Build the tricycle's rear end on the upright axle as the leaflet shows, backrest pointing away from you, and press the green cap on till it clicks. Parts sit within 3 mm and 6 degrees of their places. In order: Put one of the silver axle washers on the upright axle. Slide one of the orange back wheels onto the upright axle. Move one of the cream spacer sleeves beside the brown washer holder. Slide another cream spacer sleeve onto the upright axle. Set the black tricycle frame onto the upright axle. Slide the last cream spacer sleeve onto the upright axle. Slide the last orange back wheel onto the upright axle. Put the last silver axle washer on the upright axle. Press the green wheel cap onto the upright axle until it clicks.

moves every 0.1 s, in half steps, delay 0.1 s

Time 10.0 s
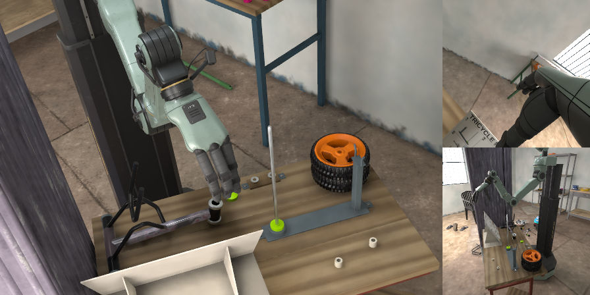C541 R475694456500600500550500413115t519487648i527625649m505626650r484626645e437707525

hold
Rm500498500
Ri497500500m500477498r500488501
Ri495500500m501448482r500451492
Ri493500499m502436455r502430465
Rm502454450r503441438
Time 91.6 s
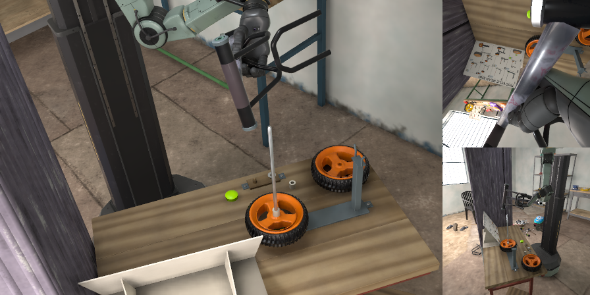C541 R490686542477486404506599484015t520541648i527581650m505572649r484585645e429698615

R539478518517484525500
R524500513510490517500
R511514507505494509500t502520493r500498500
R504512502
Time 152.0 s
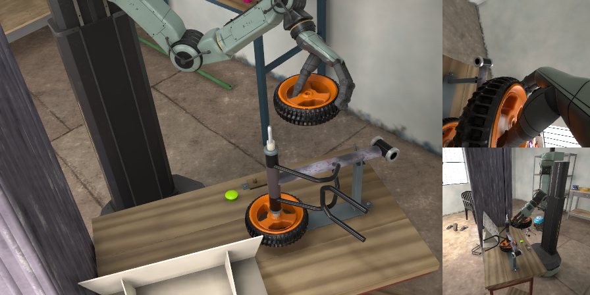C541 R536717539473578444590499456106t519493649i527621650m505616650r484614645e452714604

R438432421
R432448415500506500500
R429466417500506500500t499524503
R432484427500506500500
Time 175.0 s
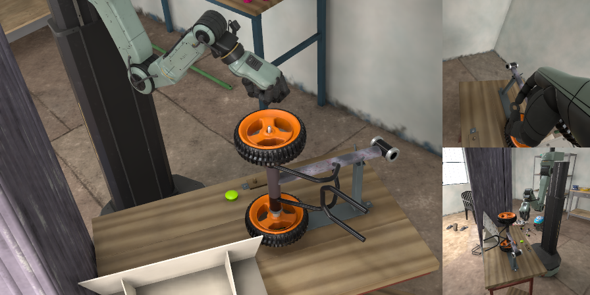C541 R505729558506599508587499450007t522537628i524572630m508554577r486550569e418730603

R501422420503530498500
R500442404503532498500
R494458394505534497500
R490472391505534497500
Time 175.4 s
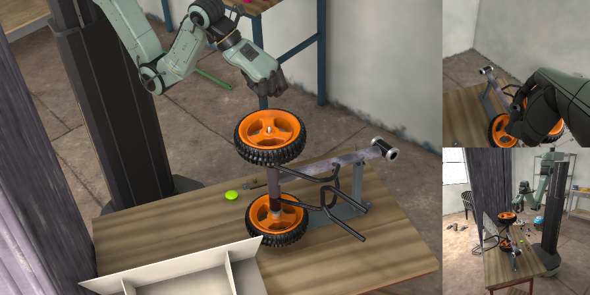C541 R505713539510599509573499431007t522537628i524572630m508554577r486550569e430723590

R487486393503532498500
R485500402502528496500
R485514418502524496500
R487526444501516497500
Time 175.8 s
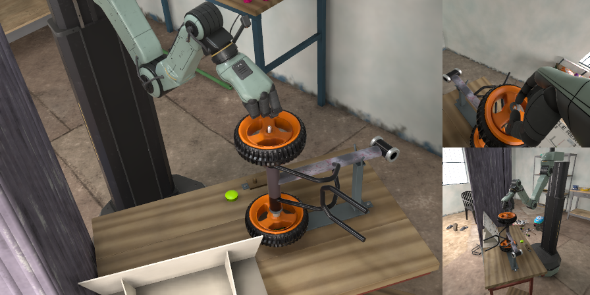C541 R501711517515598510555500417007t522537628i524572630m508554577r486550569e432717579

R493530469499508498500
R497520488
R499506498498502501500
hold
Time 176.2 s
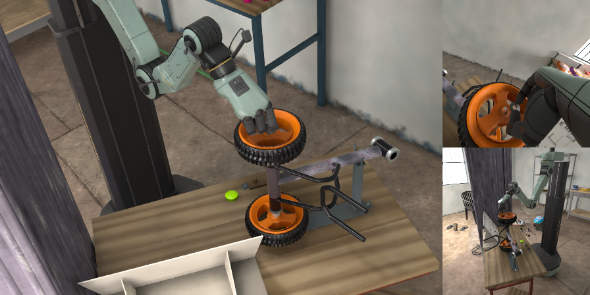C541 R500716511516598510550500414007t522537628i524572630m508554577r486550569e430717578

hold
R509504506
R515506514
R514508515
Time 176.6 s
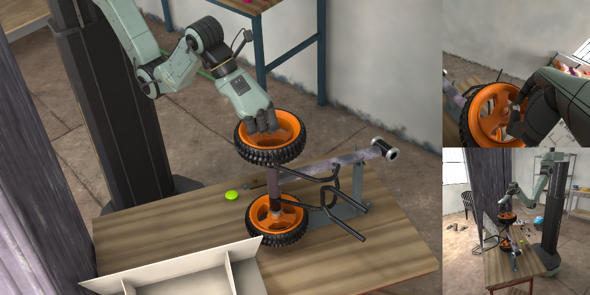C541 R501716512516598510550500413007t522537628i524572630m508554577r486550569e430717578

R512508512
R506510506
R501510502
R500510500
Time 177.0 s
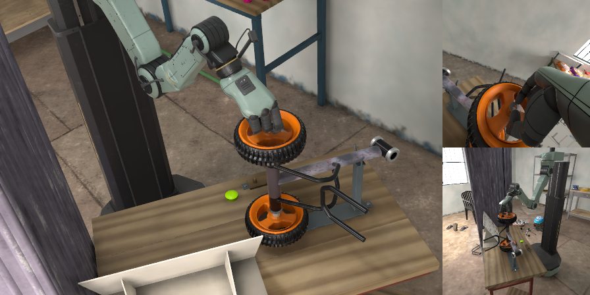C541 R503718514516598509550500413007t522537628i524572630m508554577r486550569e431718580

R500510500
R500510500
R500510500
R500508500
